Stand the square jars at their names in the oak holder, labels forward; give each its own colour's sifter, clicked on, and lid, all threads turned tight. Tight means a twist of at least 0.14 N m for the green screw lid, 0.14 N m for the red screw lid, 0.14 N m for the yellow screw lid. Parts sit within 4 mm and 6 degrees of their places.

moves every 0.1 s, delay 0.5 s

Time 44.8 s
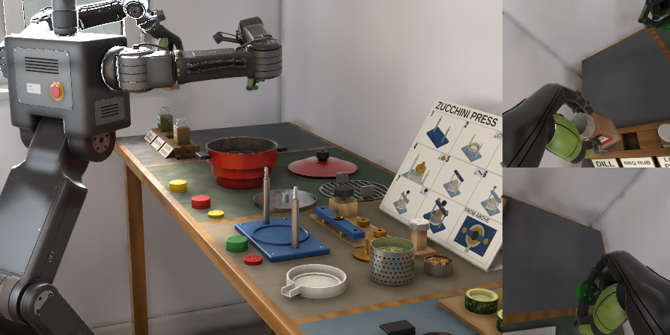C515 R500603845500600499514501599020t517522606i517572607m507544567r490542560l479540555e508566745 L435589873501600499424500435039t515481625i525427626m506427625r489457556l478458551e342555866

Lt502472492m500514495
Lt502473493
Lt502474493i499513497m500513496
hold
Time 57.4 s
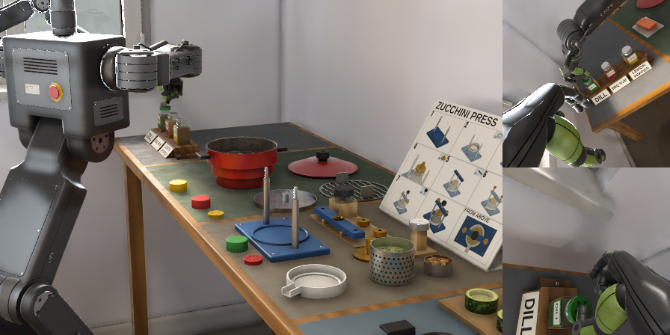C515 R429626900500600500513500599027t515518606i516578607m507543574r490540566l478539559e454575805 L367585864500600500407500462069t515495625i524411626m506411625r490460566l478461560e278566840

R502513498t502495501
R500512498
R500504499t501494501
R500497499
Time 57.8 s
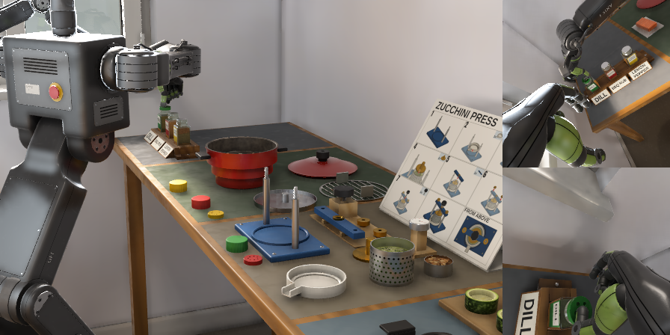C515 R429626901500600500513500599029t515517607i516578607m507543574r490540566l478539559e453574805 L367585864500600500407500462069t515495625i524411626m506411625r490460566l478461560e278566840

R500499499t501494501
R500503498
Rt500501500
Rt499502499
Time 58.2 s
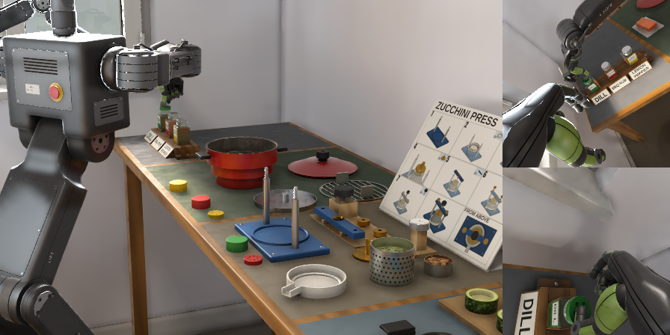C515 R429626901500600499513501599029t516517607i516578607m507543574r490540566l478539559e453574805 L367585864500600500407500462069t515495625i524411626m506411625r490460566l478461560e278566840

Rt499502499
hold
R501503499t499501499
Rt499501499
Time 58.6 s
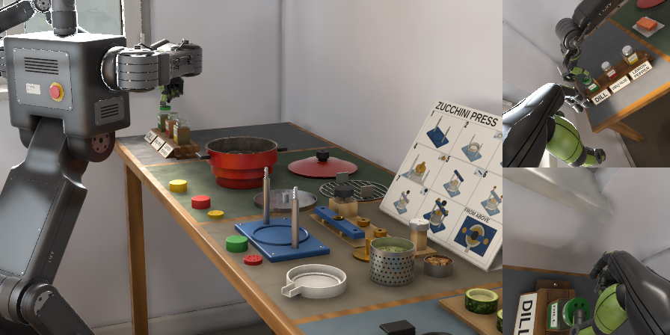C515 R429626901500600500513500599033t517512608i516578607m507543574r490540566l478539559e454574805 L368585864500600500407500462069t515495625i524411626m506411625r490460566l478461560e278566840

R501501499
R501498499t500501500
R500496492
R498496480
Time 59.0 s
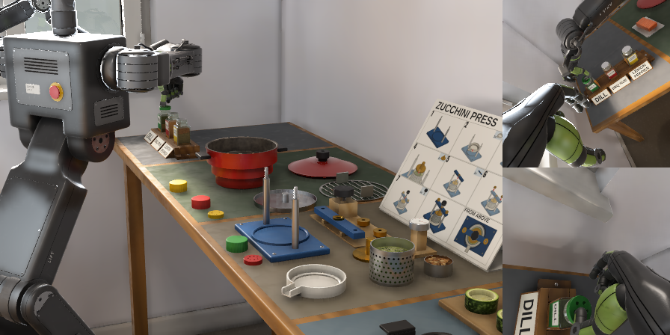C515 R429626901500600500513500599031t516515607i516578607m507543574r490540566l478539559e454574805 L367585864500600500407500462069t515495625i524411626m506411625r490460566l478461560e278566840

R498500476
R499506485
R499509495
R499508500
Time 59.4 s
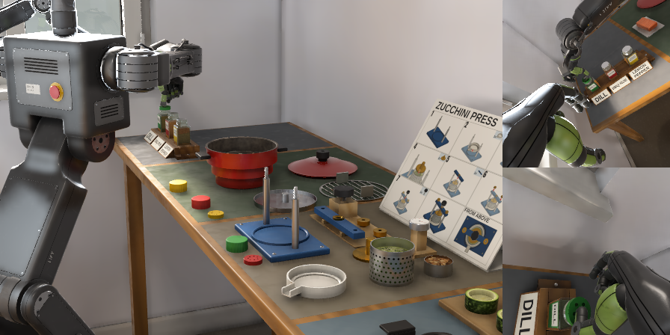C515 R429626901500600500513500599029t516516607i516578607m507543574r490540566l478539559e453574805 L368585864500600500407500462069t515495625i524411626m506411625r490460566l478461560e278566840

hold
hold
R501499498
hold
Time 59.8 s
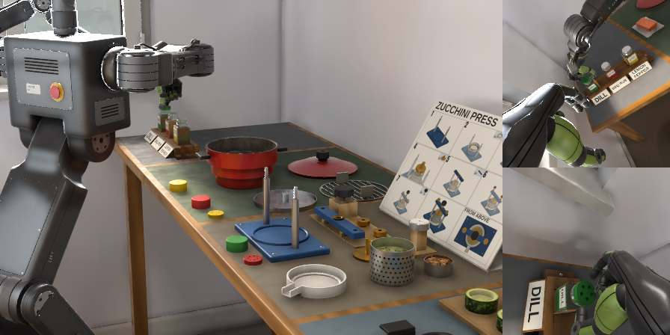C515 R429627894500600500513500599029t516516607i516578607m507543574r490540566l478539559e462573802 L368585864500600500407500462069t515495625i524411626m506411625r490460566l478461560e278566840

hold
R500499498t501513499i501488500
R500500498
Ri501489500
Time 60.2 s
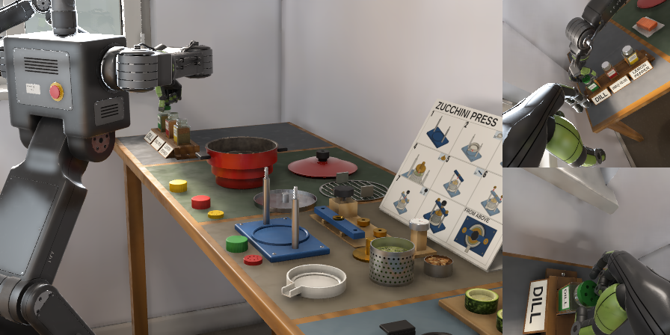C515 R428629895500600500513500599029t516516607i516578607m507543574r490540566l478539559e461575802 L367585864500600500407500462069t515495625i524411626m506411625r490460566l478461560e278566840

Rt500498499i500501499l501500500
Rt500500499i500499498m500500498r500500498l501500498
R500499499t500503498i501497497m500500497r500500497
R500495499m500500497l501500497
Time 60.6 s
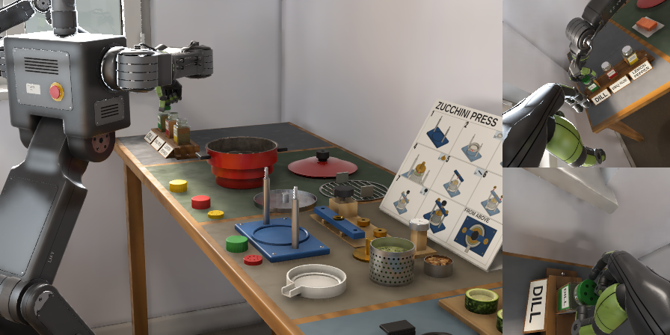C515 R428629894500600500513500599021t516522607i517573608m506543574r490540566l478539559e461575802 L368585864500600500407500462069t515495625i524411626m506411625r490460566l478461560e278566840

R500491498t501507499i501494499m500500497r500500497
R500492498m500500497r500500497l501501498
Rm500500497l500500498
Ri501494498m500500497r500500497l500500498
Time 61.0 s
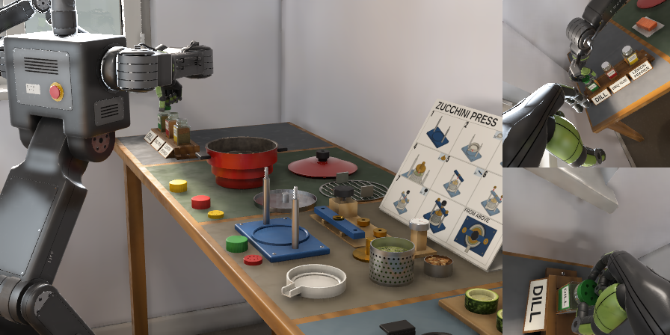C515 R428629894500600500513500599021t516522606i517572607m507544573r490540565l479539558e461575802 L367585864500600500407500462069t515495625i524411626m506411625r490460566l478461560e278566840

Rm500500497l500500498
Rm500500497r500501497l500501498
R501502498
R501505498t500506498m500501497r500501498l500501498
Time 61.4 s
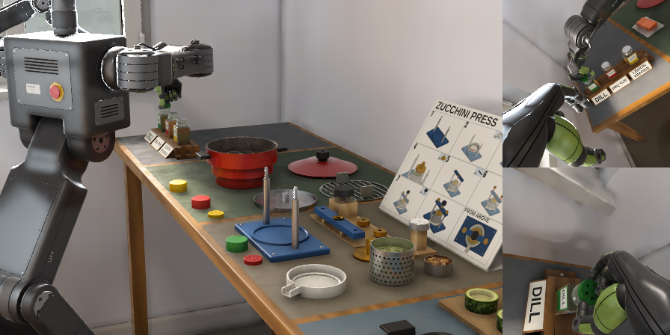C515 R428627894500600500513500599019t517523606i517571607m507544569r490540561l479540556e462574802 L368585864500600500407500462069t515495625i524411626m506411625r490460566l478461560e278566840

R500505498
R500502499
Rr499501499l500501499
hold
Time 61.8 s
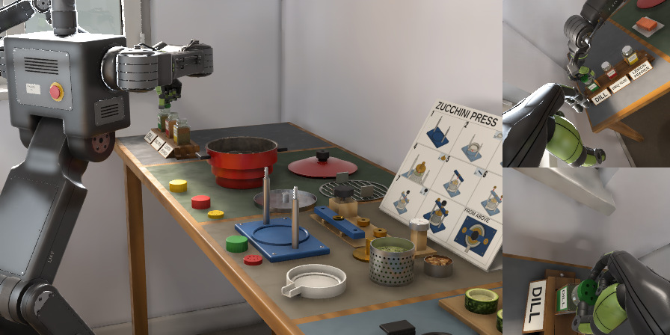C515 R428627894500600500513500599019t517523607i517571607m507544565r490541558l479540553e461574802 L368585864500600500407500462069t515495625i524411626m506411625r490460566l478461560e278566840

hold
R500498498t500503499i500497499
R500497498t500500501i500499500r501499500l500499500
Rt500498500i500502500
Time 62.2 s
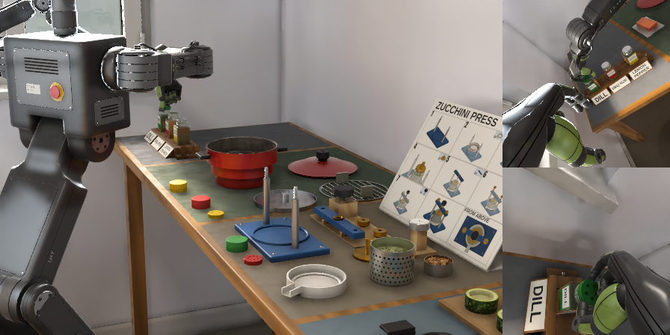C515 R428629894500600500513500599019t517523606i517571607m507545563r490541557l478541551e461575802 L367585864500600500407500462069t515495625i524411626m506411625r490460566l478461560e278566840

Rt499496500i500504500
R501498499t497494500i499507500m500499503r500499502l501500501
R501496499t499494500m500499506r500499505l501499503
R500490500t500497500i499503500l501498506
R500486503m500500506
R502490512m500500506r499501504
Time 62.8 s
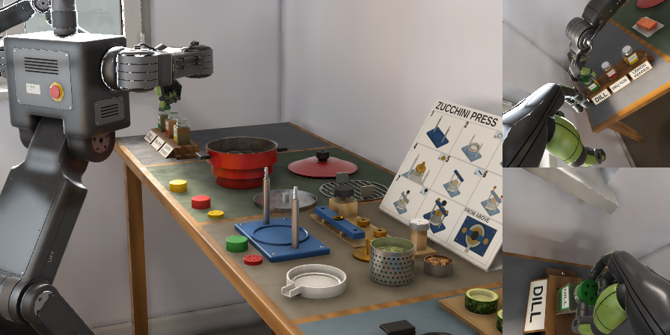C515 R428629894500600500513500599021t517522607i517572608m507545563r490541556l478541551e461575802 L368585864500600500407500462069t515495625i524411626m506411625r490460566l478461560e278566840

R504497519r499501504l500500502
R502500513l500500502
R501500504r500500502
R501501498l500500502
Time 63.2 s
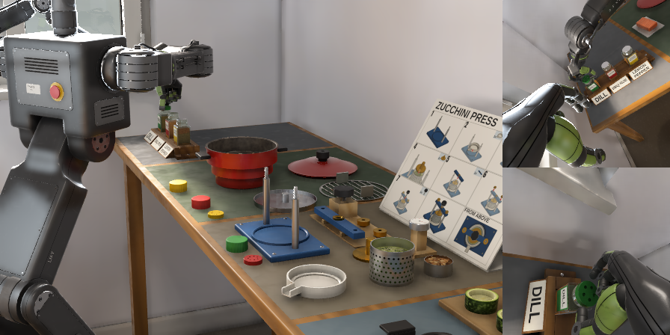C515 R428627895500600500513500599030t515516607i516578607m507544568r491540560l479540554e461574802 L368585864500600500407500462069t515495625i524411626m506411625r490460566l478461560e278566840

R501503497r500499501
hold
hold
hold
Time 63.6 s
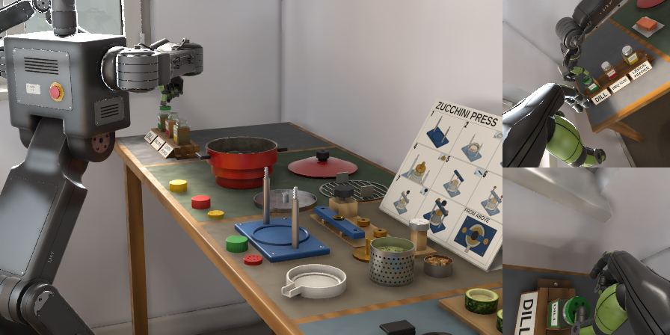C515 R429625901500600499513501599030t516516607i516578607m507543574r490541564l478539558e454573805 L367585864500600500407500462069t515495625i524411626m506411625r490460566l478461560e278566840

R500503498t500499500
R500506498
R501510498
R501514497
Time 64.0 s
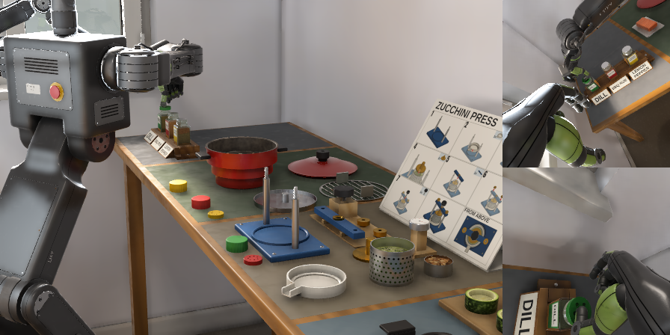C515 R429626901500600500513500599029t516517607i516578607m507543574r490540566l478539560e454574805 L368585864500600500407500462069t515495625i524411626m506411625r490460566l478461560e278566840

R501515498t501498501
R501513499
R502504500t502496502
R502497500t502495502
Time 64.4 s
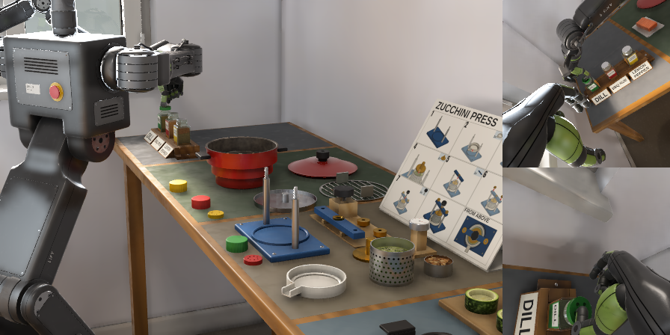C515 R429626901500600500513500599029t515517606i516578607m507543574r490540566l478539560e454574805 L367585864500600500407500462069t515495625i524411626m506411625r490460566l478461560e278566840

R501498500
R500502498
hold
R500503497
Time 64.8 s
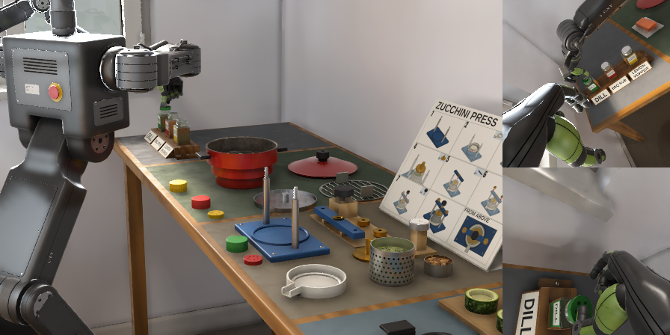C515 R429626900500600500513500599027t515518606i516578607m507543574r490540566l478539560e453574805 L367585864500600500407500462069t515495625i524411626m506411625r490460566l478461560e278566840

hold
Rt500498500
hold
R500505498
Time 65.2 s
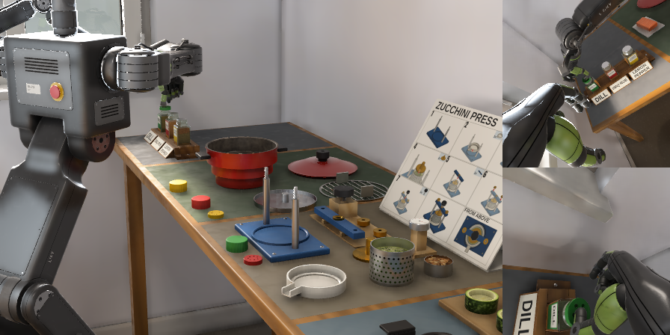C515 R429626901500600500513500599031t516515608i516578607m507543574r490540566l478539560e454574805 L368585864500600500407500462069t515495625i524411626m506411625r490460566l478461560e278566840

R500507497
R500510497
R501514497t501498500
R501514496 L501499500
R501514496
R500513498
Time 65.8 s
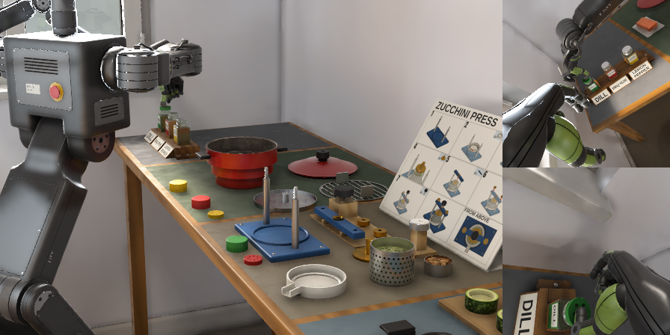C515 R429626901500600500513500599030t516515607i516578607m507543574r490540566l478539560e453574805 L367585864500600500407500462069t515495625i524411626m506411625r490460566l478461560e278566840

R500513500t501495501
R501513500t502494501
R502513500
R503513499
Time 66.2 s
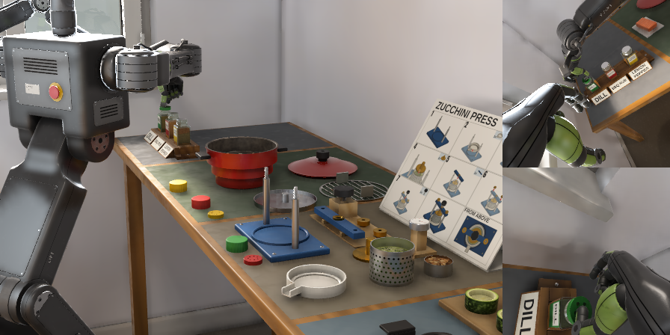C515 R429626900500600500513500599028t515518606i516578607m507543574r490540566l478539560e454574805 L367585864500600500407500462069t515495625i524411626m506411625r490460566l478461560e278566840

R503513498t502495501
R502513498
R501512498t502494501
R500504499
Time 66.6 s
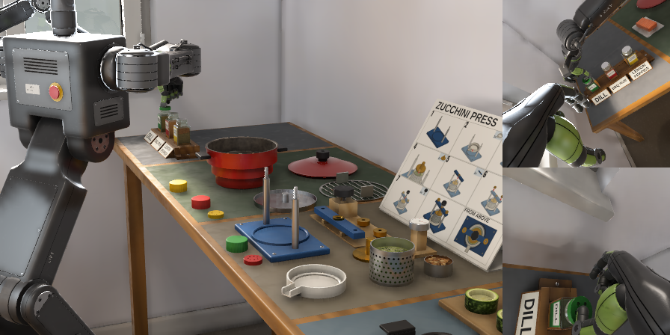C515 R429626901500600500513500599028t515517606i516578607m507543574r490540566l478539560e453574805 L367585864500600500407500462069t515495625i524411626m506411625r490460566l478461560e278566840

R500497499
R500499499
R500502498
R500503497t500499500
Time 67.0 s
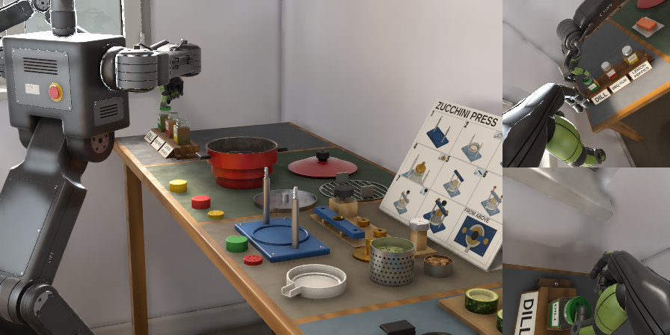C515 R429626901500600499513501599029t516517606i516578607m507543574r490540566l478539560e453574805 L367585864500600500407500462069t515495625i524411626m506411625r490460566l478461560e278566840

Rt499500500
hold
Rt500500499
Rt500501499
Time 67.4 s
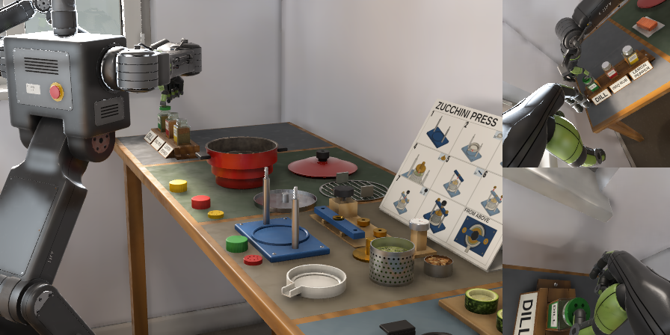C515 R429626901500600499513501599033t517512608i516578607m507543574r490540566l478539560e453573805 L368585865500600500407500462069t515495625i524411626m506411625r490460566l478461560e278566840

R501500498
R501496497t500501499
R499496487
R497497476t500501500
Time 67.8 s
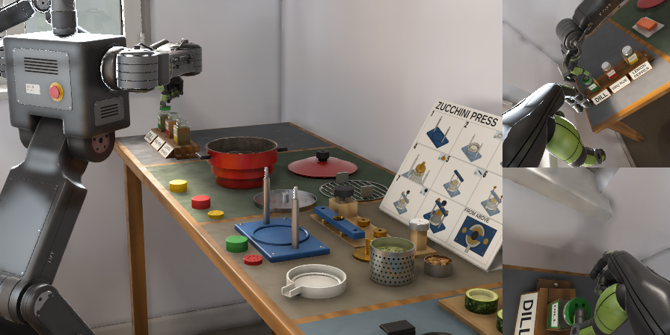C515 R429626901500600500513500599032t516513608i516578607m507543574r490540566l478539560e454573805 L367585864500600500407500462069t515495625i524411626m506411625r490460566l478461560e278566840

R498504479
R500509491e503509499
R499509498
R499505500
R500502499
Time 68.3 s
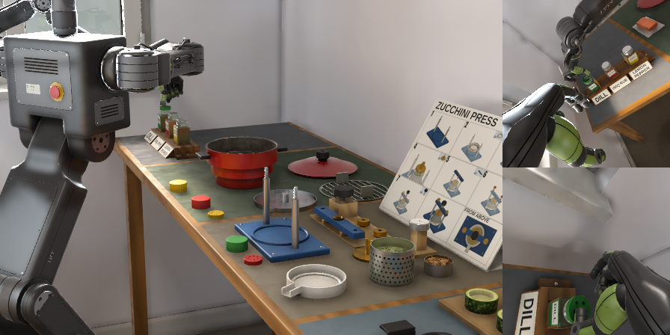C515 R429625899500600500513500599030t516515607i516578607m507543574r490540566l478539560e456573804 L368585865500600500407500462069t515495625i524411626m506411625r490460566l478461560e278566840

hold
hold
hold
Rt500504499i501494500
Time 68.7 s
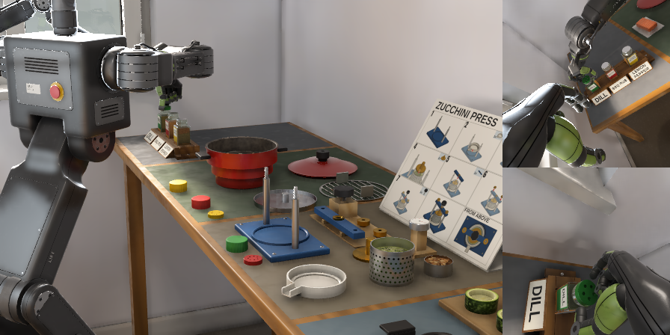C515 R428628894500600500513500599030t516516607i516578607m507543574r490540566l478539560e461575802 L368585864500600500407500462069t515495625i524411626m506411625r490460566l478461560e278566840

R500500499t501511499i501488500
Rt501513499i501488500
Rt500503500i500500499
Rt500501499i500500498m500500499r500500499l501500498
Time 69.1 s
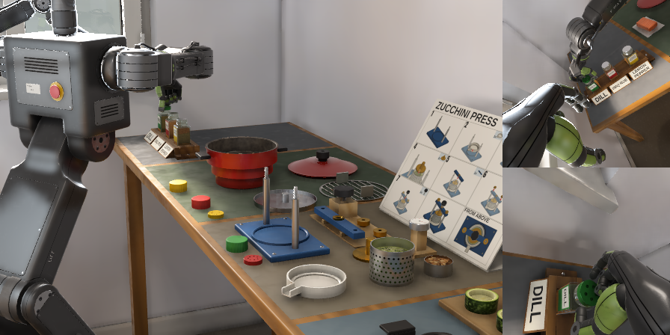C515 R428629894500600500513500599030t516516607i516578607m507543574r490540566l478539560e461575802 L368585864500600500407500462069t515495625i524411626m506411625r490460566l478461560e278566840

Rt500503498i501497497m500500497r500500497
R501495499i501495498l501501497
R500491498t500506499i501494499m500500497r500500497
R500492498m500500497r500500497l501501497
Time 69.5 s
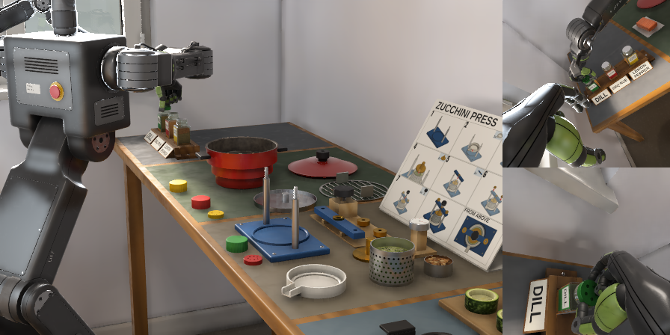C515 R428629894500600500513500599020t517522607i517570608m507543574r490540566l478539560e461575802 L368585864500600500407500462069t515495625i524411626m506411625r490460566l478461560e278566840

R500496498m500500497
Rt501506499i501494499m500500497r500500497l500500498
Rm500500497r500501497l500500498
Rm500500497l500500498
